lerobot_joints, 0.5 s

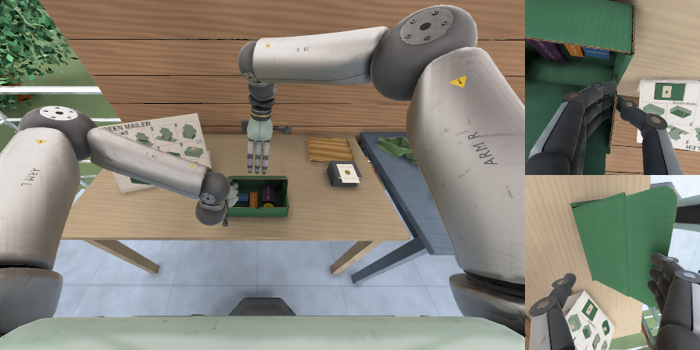R joints 116 -2 -121 67 -70 44 -19, 582 14 1040, -13 6 -99, -99 5 13, 110, tips 0 -65 145, 23 63 147, 0 63 147, -23 62 147. L joints 96 26 -120 127 -77 -60 109, 534 134 913, 75 2 -66, -5 100 -3, 0, tips 0 10 144, 23 -4 146, 0 -5 146, -23 -6 146. Torso joints 738. Base. Head 0 49. Camera 134 1 1461, 66 0 -75, 0 -100 0
{"right_j1.pos": 116.1, "right_j2.pos": -1.7, "right_j3.pos": -121.1, "right_j4.pos": 66.6, "right_j5.pos": -70.2, "right_j6.pos": 44.2, "right_j7.pos": -19.3, "right_grip.pos": 88, "right_thumb_x.pos": 0.0, "right_thumb_y.pos": -65.1, "right_thumb_z.pos": 145.1, "right_index_x.pos": 23.0, "right_index_y.pos": 62.5, "right_index_z.pos": 146.7, "right_middle_x.pos": 0.0, "right_middle_y.pos": 62.9, "right_middle_z.pos": 146.7, "right_ring_x.pos": -23.0, "right_ring_y.pos": 62.4, "right_ring_z.pos": 147.0, "left_j1.pos": 95.6, "left_j2.pos": 25.7, "left_j3.pos": -120.4, "left_j4.pos": 126.9, "left_j5.pos": -76.7, "left_j6.pos": -60.2, "left_j7.pos": 108.8, "left_grip.pos": 0, "left_thumb_x.pos": 0.0, "left_thumb_y.pos": 9.8, "left_thumb_z.pos": 143.8, "left_index_x.pos": 23.0, "left_index_y.pos": -4.0, "left_index_z.pos": 145.6, "left_middle_x.pos": 0.0, "left_middle_y.pos": -4.8, "left_middle_z.pos": 146.2, "left_ring_x.pos": -23.0, "left_ring_y.pos": -6.0, "left_ring_z.pos": 146.0, "t1.pos": 737.7, "forward.pos": 0.0, "left.pos": 0.0, "turn_left.pos": 0.0, "pan.pos": -0.1, "tilt.pos": 48.7}

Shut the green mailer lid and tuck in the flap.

{"right_j1.pos": 112.9, "right_j2.pos": -12.3, "right_j3.pos": -125.2, "right_j4.pos": 56.3, "right_j5.pos": -69.5, "right_j6.pos": 47.9, "right_j7.pos": -22.2, "right_grip.pos": 88, "right_thumb_x.pos": 0.0, "right_thumb_y.pos": -65.5, "right_thumb_z.pos": 145.0, "right_index_x.pos": 23.0, "right_index_y.pos": 62.9, "right_index_z.pos": 146.6, "right_middle_x.pos": 0.0, "right_middle_y.pos": 63.3, "right_middle_z.pos": 146.7, "right_ring_x.pos": -23.0, "right_ring_y.pos": 62.7, "right_ring_z.pos": 147.0, "left_j1.pos": 95.5, "left_j2.pos": 25.7, "left_j3.pos": -120.4, "left_j4.pos": 126.7, "left_j5.pos": -76.6, "left_j6.pos": -60.2, "left_j7.pos": 108.7, "left_grip.pos": 0, "left_thumb_x.pos": 0.0, "left_thumb_y.pos": -12.4, "left_thumb_z.pos": 130.5, "left_index_x.pos": 23.0, "left_index_y.pos": 3.7, "left_index_z.pos": 142.2, "left_middle_x.pos": 0.0, "left_middle_y.pos": 10.6, "left_middle_z.pos": 138.7, "left_ring_x.pos": -23.0, "left_ring_y.pos": 6.9, "left_ring_z.pos": 140.0, "t1.pos": 737.7, "forward.pos": 0.0, "left.pos": 0.2, "turn_left.pos": 0.0, "pan.pos": -0.1, "tilt.pos": 48.8}
